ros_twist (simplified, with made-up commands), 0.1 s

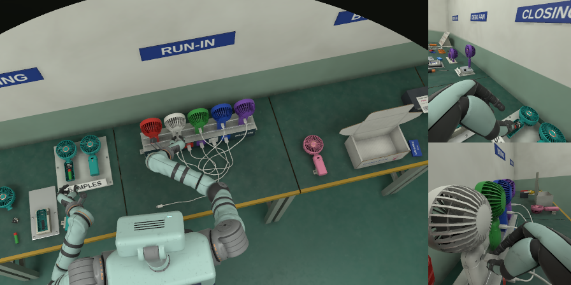R 573 -145 171, 77 -7 -64, -6 -100 3, 2, tips 13 29 104, 13 50 105, 6 38 55. L 402 310 277, 78 -25 -58, -29 -96 1, 11, tips 13 -23 104, 13 -56 106, 5 -36 62. Base. Camera -224 -93 1894, 39 -11 -91, -22 -97 2

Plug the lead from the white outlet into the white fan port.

right_twist: {linear: {x: 0.012, y: 0.001, z: -0.006}, angular: {x: 0.00, y: 0.00, z: 0.00}}
right_gripper: {position: 0.000}
right_thumb: {thumb_x: 0.000, thumb_y: 0.000, thumb_z: 0.000}
right_index: {index_x: 0.000, index_y: 0.000, index_z: 0.000}
right_middle: {middle_x: 0.000, middle_y: 0.000, middle_z: 0.000}
left_twist: {linear: {x: 0.000, y: 0.000, z: 0.000}, angular: {x: 0.00, y: 0.00, z: 0.00}}
left_gripper: {position: 0.011}
left_thumb: {thumb_x: 0.000, thumb_y: 0.000, thumb_z: 0.000}
left_index: {index_x: 0.000, index_y: 0.000, index_z: 0.000}
left_middle: {middle_x: 0.000, middle_y: 0.000, middle_z: 0.000}
cmd_vel: {linear: {x: 0.000, y: 0.000}, angular: {z: 0.00}}
